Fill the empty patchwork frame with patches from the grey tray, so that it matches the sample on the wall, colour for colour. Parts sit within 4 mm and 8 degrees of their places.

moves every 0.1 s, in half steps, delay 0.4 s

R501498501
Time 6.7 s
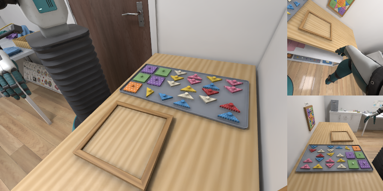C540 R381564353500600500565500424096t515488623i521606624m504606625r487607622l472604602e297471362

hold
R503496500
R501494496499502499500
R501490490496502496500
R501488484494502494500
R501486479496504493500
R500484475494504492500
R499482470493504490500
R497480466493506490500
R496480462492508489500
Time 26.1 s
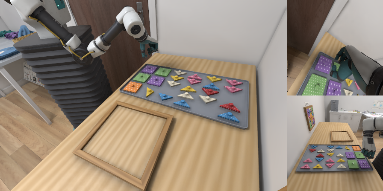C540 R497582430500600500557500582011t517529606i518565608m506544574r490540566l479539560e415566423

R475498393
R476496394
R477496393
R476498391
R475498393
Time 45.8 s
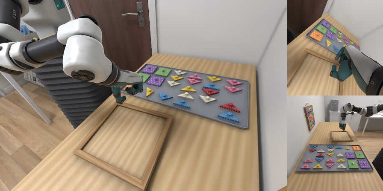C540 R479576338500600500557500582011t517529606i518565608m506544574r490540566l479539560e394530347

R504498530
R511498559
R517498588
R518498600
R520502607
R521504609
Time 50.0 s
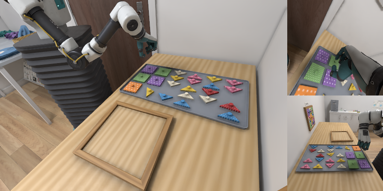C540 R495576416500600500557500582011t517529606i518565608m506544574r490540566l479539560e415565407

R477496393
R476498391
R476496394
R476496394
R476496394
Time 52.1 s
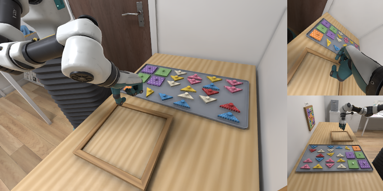C540 R479576338500600500557500582011t517529606i518565608m506544574r490540566l479539560e395530347

R523504610
R523504607
R521506609
R520508607
R520510607
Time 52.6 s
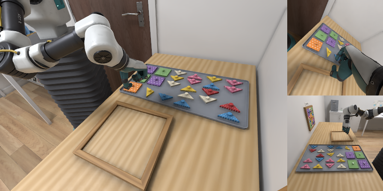C540 R483577360500600500557500582011t517529606i518565608m506544574r490540566l479539560e394538352

R521512606
R521514609
R520518607
R520520607
R520524605
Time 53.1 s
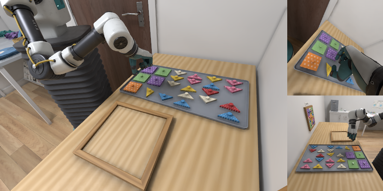C540 R489580387500600500558500582011t517529606i518565608m506544574r490540566l479539560e402554370

R518528603
R518534600
R518540595
R514546582
R511546562
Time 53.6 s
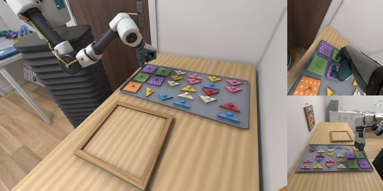C540 R495586414499600500557500582011t517529606i518565608m506544574r490540566l479539560e410566399

R506544540
R501536521
R499518507
hold
R500498503
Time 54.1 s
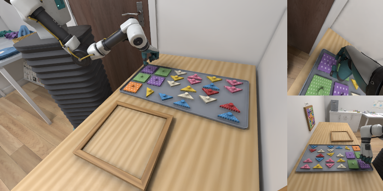C540 R499597434499600500557500582011t517529606i518565608m506544574r490540566l479539560e412567423

hold
R499496501
hold
R499492501
R499478501
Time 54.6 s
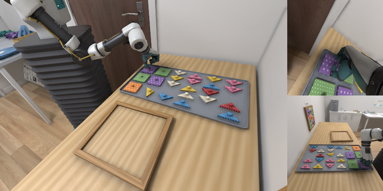C540 R499602435500600500557500582011t517529606i518565608m506544574r490540566l479539560e411567426

R499454501
R499434499
R496426493
R493424476
R489420452
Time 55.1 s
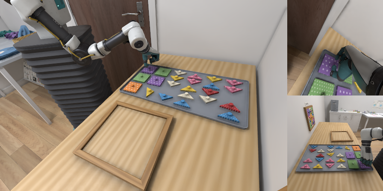C540 R499599435500600500557500582011t517529606i518565608m506544574r490540566l479539560e412567426

R484432428
R480452409
R477474398
R475488395
R476494394
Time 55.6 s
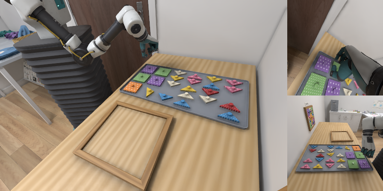C540 R498581428500600500558500582011t517529606i518565608m506544574r490540566l479539560e415565421

R475498393
R476498394
R475498393
R475496393
R476496394
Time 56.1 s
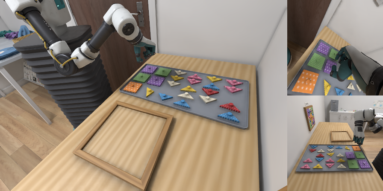C540 R492576402500600500557500582011t517529606i518565608m506544574r490540566l479539560e411562390

R476496391
R476496394
R476496391
R476496391
R477496398
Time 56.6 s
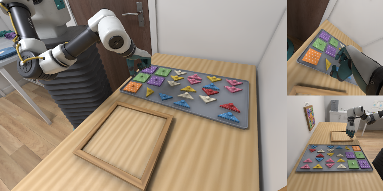C540 R486576375500600500557500582011t517529606i518565608m506544574r490540566l479539560e399549363

R479496411
R483498432
R487498448
R492496469
hold
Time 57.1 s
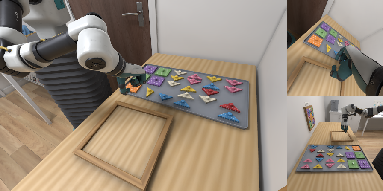C540 R481576348500600500557500582011t517529606i518565608m506544574r490540566l479539560e394534349

R497496500
hold
hold
R504498530
R508498559
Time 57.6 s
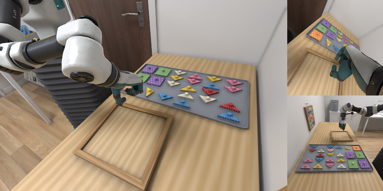C540 R479576338500600500557500582011t517529606i518565608m506544574r490540566l479539560e395530347

R514498588
R518498600
R521500606
R523502610
R523504607
R521506609
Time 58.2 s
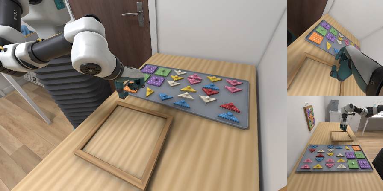C540 R481577347500600500557500582011t517529606i518565608m506544574r490540566l479539560e393533349

R520508607
R520510607
R521512606
R521514606
R520518607
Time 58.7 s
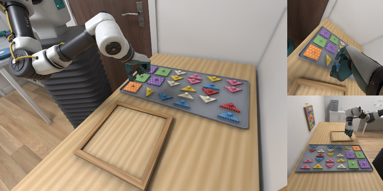C540 R486578374500600500557500582011t517529606i518565608m506544574r490540566l479539560e398548361

R520520605
R520524605
R518528603
R518536603
R518542598
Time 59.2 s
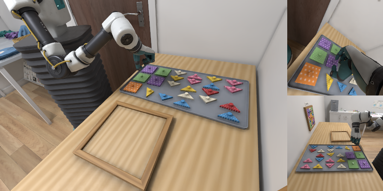C540 R492582400500600500558500582011t517529606i518565608m506544574r490540566l479539560e407562387

R514546579
R511546562
R504542538
R501534521
R500520508
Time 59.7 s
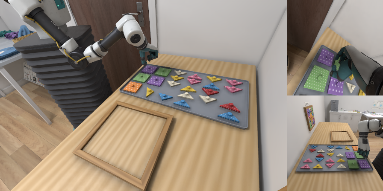C540 R497591426499600500557500582011t517529606i518565608m506544574r490540566l479539560e412567417

hold
hold
hold
R499494501
R499486501
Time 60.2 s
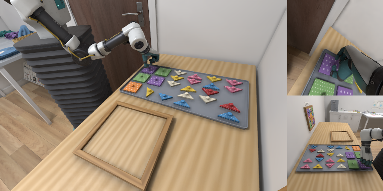C540 R499601435499600500557500582011t517529606i518565608m506544574r490540566l479539560e411567426

R499466501
R497444500
R496428496
R496424487
R493422465
R486424441
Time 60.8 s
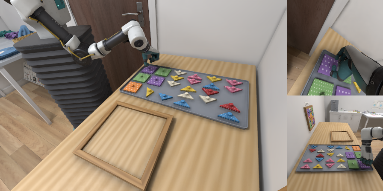C540 R499598435500600500557500582011t517529606i518565608m506544574r490540566l479539560e412567426

R480442418
R479462402
R477482395
R475492393
R473496394
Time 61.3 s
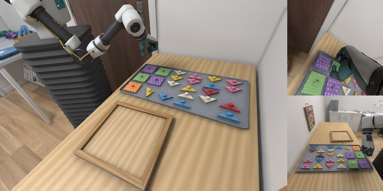C540 R497580426500600500557500582011t517529606i518565608m506544574r490540566l479539560e416565419

R476496394
R476496391
R476498391
R475498393
R476496394
